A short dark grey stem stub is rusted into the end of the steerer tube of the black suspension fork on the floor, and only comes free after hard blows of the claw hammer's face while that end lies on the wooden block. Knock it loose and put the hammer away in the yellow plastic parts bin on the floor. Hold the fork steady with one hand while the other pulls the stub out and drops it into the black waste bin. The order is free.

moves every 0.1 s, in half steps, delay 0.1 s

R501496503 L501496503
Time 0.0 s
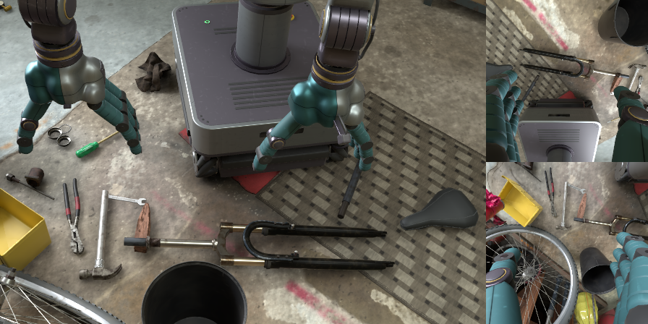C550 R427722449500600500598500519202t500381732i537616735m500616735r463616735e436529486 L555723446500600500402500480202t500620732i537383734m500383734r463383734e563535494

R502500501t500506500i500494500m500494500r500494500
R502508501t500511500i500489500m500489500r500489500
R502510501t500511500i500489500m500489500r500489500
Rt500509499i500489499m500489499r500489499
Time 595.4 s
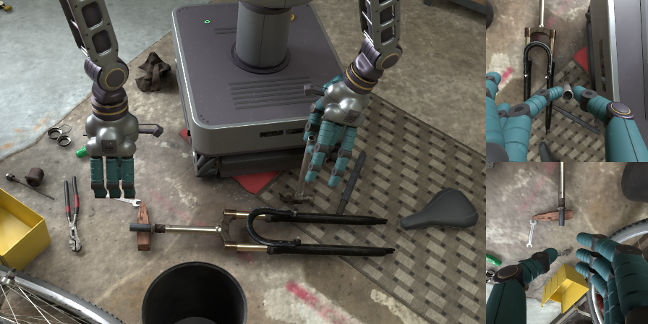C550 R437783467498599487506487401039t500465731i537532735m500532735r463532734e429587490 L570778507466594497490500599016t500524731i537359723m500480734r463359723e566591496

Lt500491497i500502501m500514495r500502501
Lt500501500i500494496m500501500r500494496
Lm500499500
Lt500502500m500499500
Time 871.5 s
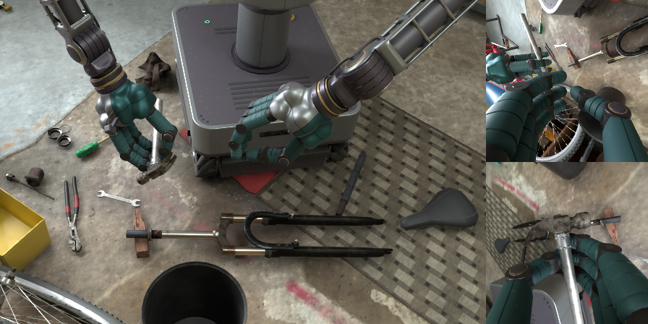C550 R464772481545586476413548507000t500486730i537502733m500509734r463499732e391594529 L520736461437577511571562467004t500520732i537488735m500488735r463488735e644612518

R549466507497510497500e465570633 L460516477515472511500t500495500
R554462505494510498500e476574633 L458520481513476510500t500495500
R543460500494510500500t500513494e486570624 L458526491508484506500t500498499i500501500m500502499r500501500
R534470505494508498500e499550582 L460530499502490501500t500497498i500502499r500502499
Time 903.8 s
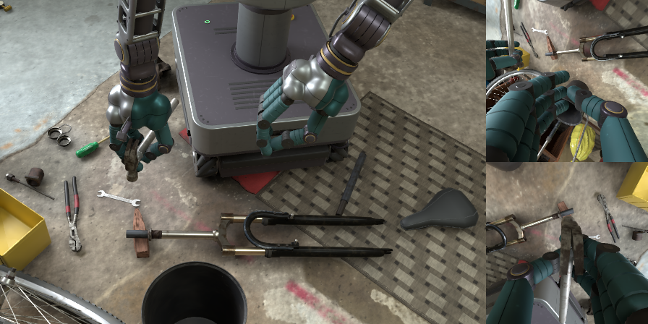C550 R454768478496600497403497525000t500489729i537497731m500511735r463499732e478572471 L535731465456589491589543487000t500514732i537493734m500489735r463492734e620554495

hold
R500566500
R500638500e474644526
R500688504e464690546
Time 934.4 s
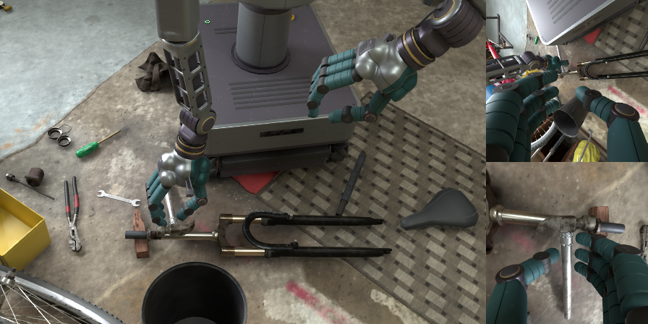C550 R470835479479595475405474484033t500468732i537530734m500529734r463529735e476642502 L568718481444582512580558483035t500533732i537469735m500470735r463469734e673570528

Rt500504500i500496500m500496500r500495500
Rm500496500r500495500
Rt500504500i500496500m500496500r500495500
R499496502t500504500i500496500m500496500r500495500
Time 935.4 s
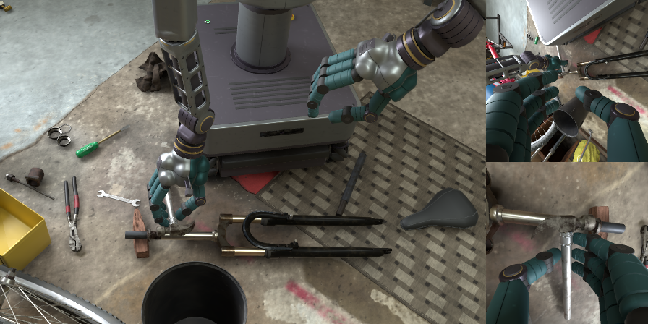C550 R470835479480595475404475484019t500473732i537520734m500520735r463521735e475642503 L568718481444582512580558483035t500533732i537469735m500470735r463469734e673570528

Rt500511497i500497499m500496498r500494498
Rt500517494i500493497m500491497r500490497
Rt500518493i500491496m500490497r500489496
R500496500t500517493i500491496m500490497r500489496
Rt500517493
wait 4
R500494500
hold
hold
Rt500509497i500496499m500495499r500495499
Rt500499500i500499500m500499500r500500501
Ri500501500m500501500r500501500
Rt500499500i500502500m500502500r500502500
R500496500t500499499i500502499m500502499r500502499
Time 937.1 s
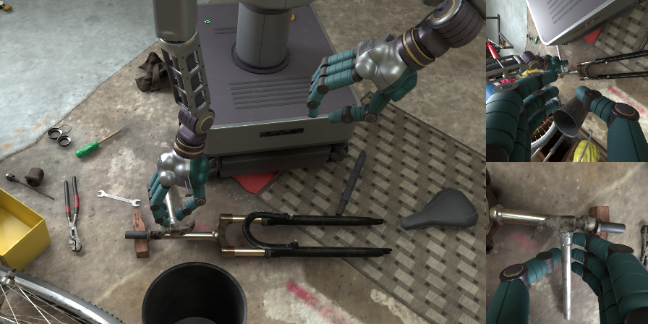C550 R470835479480595475404475484019t500474732i537521734m500521735r463521735e475642503 L568718481444582512580558483035t500533732i537469735m500470735r463469734e673570528

Rt500498499i500503499m500503499r500503499
Rt500497500i500502500
Rt500498500m500502500r500502500
Rt500499500i500502500m500502500r500502500
R499494502t500501500i500502500m500502500r500503500
Rt500503501i500496501m500497501r500496501
Ri500497501m500497501
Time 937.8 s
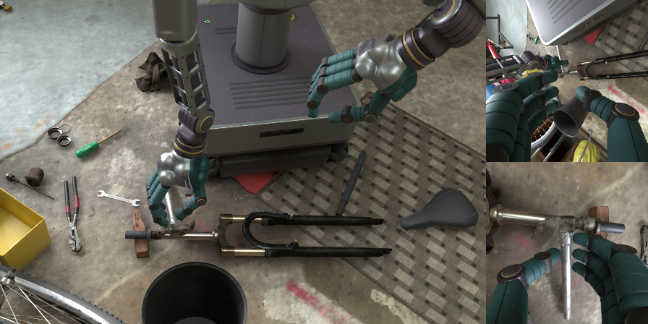C550 R470835479480595475404475484025t500471731i537524734m500525734r463525734e475642502 L568718481444582512580558483035t500533732i537469735m500470735r463469734e673570528

Rt500504500i500496500r500495500
R500496500t500499500i500495500m500495500r500494499
Ri500495500m500495500r500498499
Ri500499500m500495500
Rt500506498i500499499m500499499r500498499
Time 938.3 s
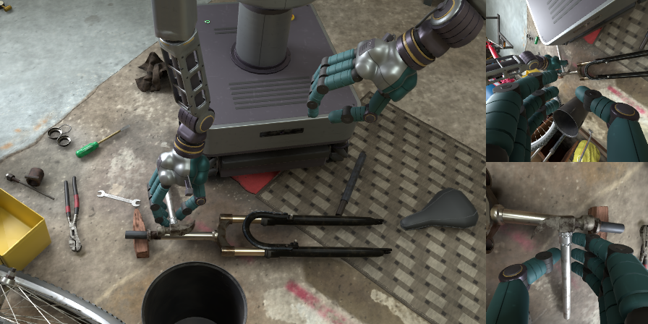C550 R470835479480595475404475484019t500472732i537519735m500520735r463520735e475642502 L567718481444582512580558483035t500533732i537469735m500470735r463469734e673570528

Rt500514495i500497498m500497498r500495498
Rt500520493i500492497m500494497r500491497
Rt500520492i500491496m500492496r500490496
Rt500519493m500491497
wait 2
R500492500
R500486500
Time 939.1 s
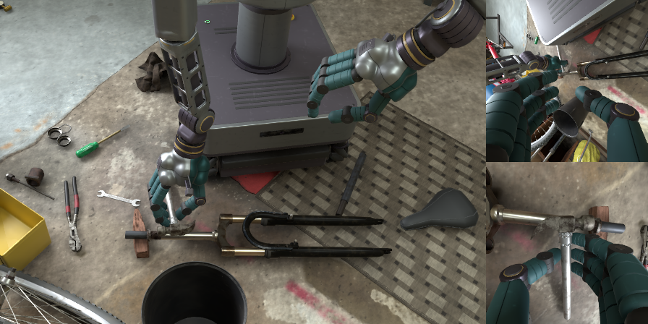C550 R470835479480595475404475484016t500475731i537518734m500519734r463519734e475642502 L568718481444582512580558483035t500533732i537469735m500470735r463469734e673570528

R500480500
R501474498
R500470500
R502462501
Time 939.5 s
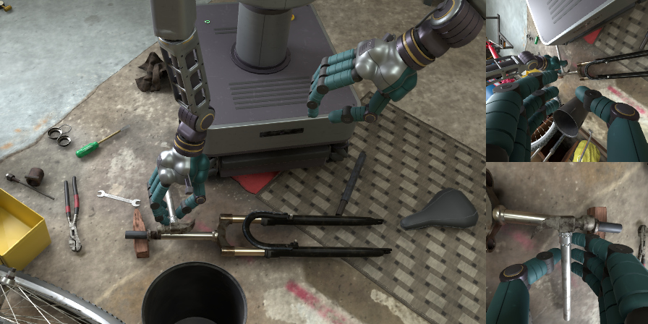C550 R470832479480595475405475484016t500475731i537519734m500519734r463519734e474640500 L567718481444582512580558483035t500533732i537469735m500470735r463469734e673570528

R502456501
R501452498
R498458499
R500464500
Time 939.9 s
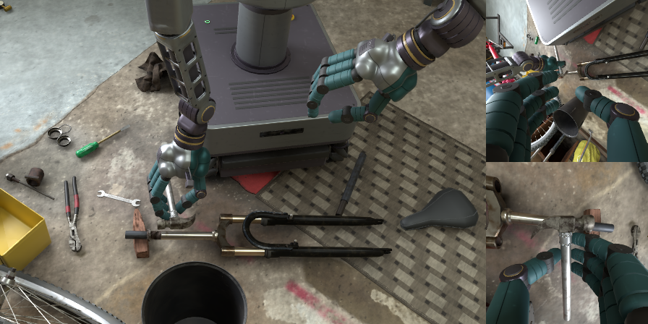C550 R470825479479595475405475484016t500475731i537519734m500519734r463519734e471633495 L567718481444582512580558483035t500533732i537469735m500470735r463469734e673570528

R500472500
R499478502
R498486499
hold
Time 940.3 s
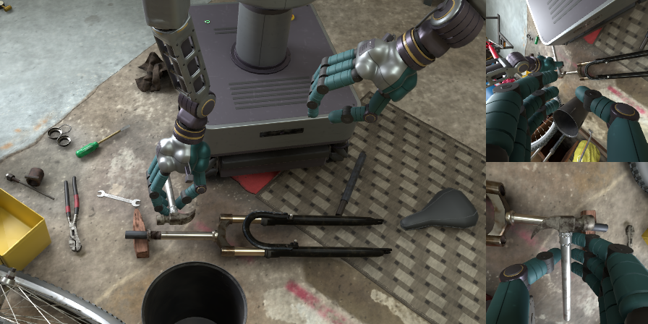C550 R470820479479595475405475484016t500475731i537519734m500519734r463519734e470628492 L567718481444582512580558483035t500533732i537469735m500470735r463469734e673570528

hold
hold
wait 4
R499496502
hold
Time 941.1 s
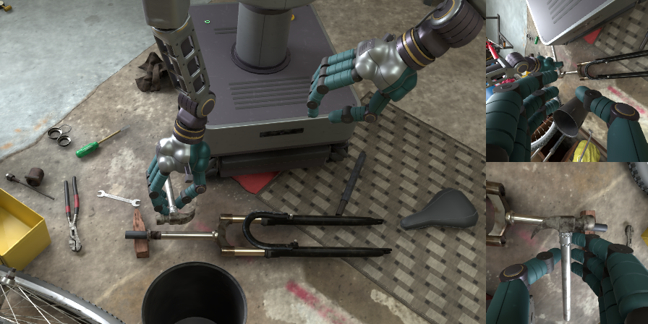C550 R470820479479595475405475484016t500475731i537519734m500519734r463519734e470628492 L567718481444582512580558483035t500533732i537469735m500470735r463469734e673570528

hold
hold
R495478481497504497500
R491464459499510493500
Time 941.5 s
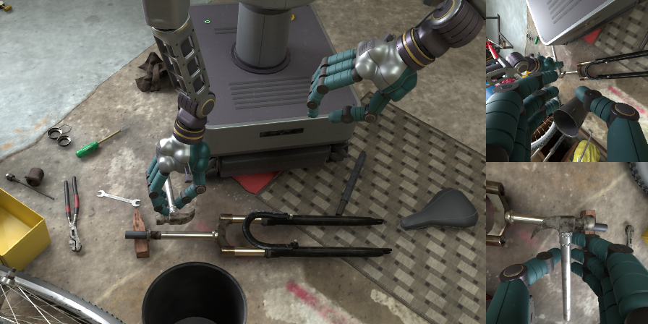C550 R470820480479595475405475484016t500475731i537519734m500519734r463519734e470628492 L567718481444582512580558483035t500533732i537469735m500470735r463469734e673570528

R483452441499514491500
R483450437500516489500
R480450438498516488500
R481452440498516488500
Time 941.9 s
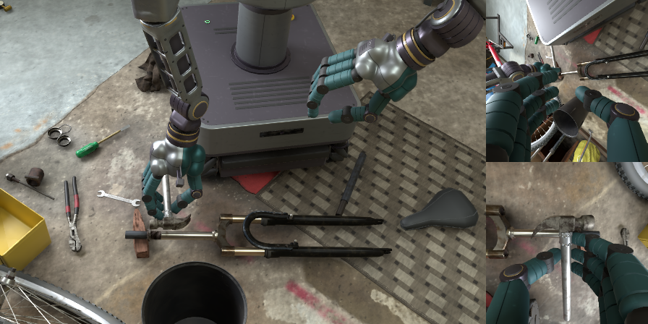C550 R468813470482596476402480492016t500475731i537519734m500519734r463519734e464620488 L567718481444582512580558483035t500533732i537469735m500470735r463469734e673570528

R487460447498518488500
R489466452497520486500
R489474463496524483500
R488480471496526483500
